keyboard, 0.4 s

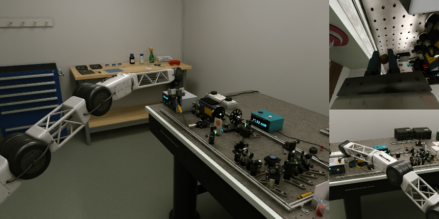R 81 520 1484, 13 96 -25, 88 0 47, 21. Camera 618, 0 35 94, 100 0 0

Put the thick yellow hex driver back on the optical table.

> a12 f49 w21 i11 j6 x3
